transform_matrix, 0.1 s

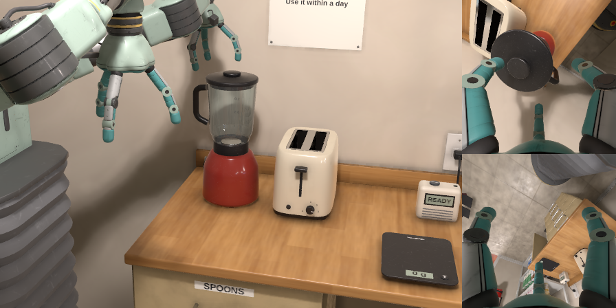R 383 5 441, 0 0 -100, 0 100 0, 142, tips 0 -82 147, 71 41 147, -71 41 147. L 353 657 417, 17 4 -98, -49 -86 -12, 118, tips 0 66 147, 59 -34 147, -58 -34 147. Camera 792 -920 753, -22 91 -35, 97 24 1
right matrix: -1.000 0.000 -0.003 0.383 0.000 1.000 -0.002 0.005 0.003 -0.002 -1.000 0.441; gripper: 0.142; thumb: 0.000 -0.082 0.147; index: 0.071 0.041 0.147; middle: -0.071 0.041 0.147
left matrix: 0.855 -0.489 0.171 0.353 -0.502 -0.864 0.038 0.657 0.129 -0.119 -0.984 0.417; gripper: 0.118; thumb: 0.000 0.066 0.147; index: 0.059 -0.034 0.147; middle: -0.058 -0.034 0.147

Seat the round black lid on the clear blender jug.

right matrix: -1.000 0.000 -0.002 0.383 0.000 1.000 -0.001 0.004 0.002 -0.001 -1.000 0.441
left matrix: 0.856 -0.489 0.169 0.324 -0.502 -0.864 0.037 0.615 0.128 -0.116 -0.985 0.430; index: 0.058 -0.033 0.147
